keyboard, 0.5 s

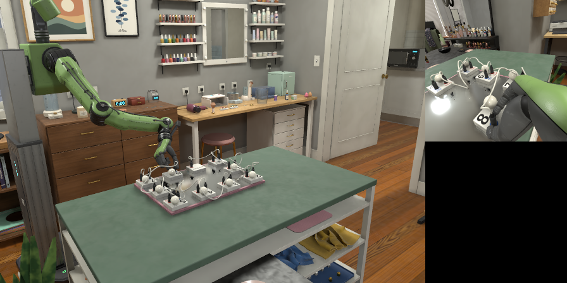R -178 528 1355, 52 77 -36, -59 2 -81, 12, tips 14 28 124, 15 66 125, 6 44 71, -10 40 65. Base. Camera 1415, -1 29 96, 100 2 0

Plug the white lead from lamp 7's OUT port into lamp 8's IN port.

> a31 r46 w22 k5 e1 z2 thumb 0 -2 0 index 1 2 0 middle 1 0 3 ring 0 0 1
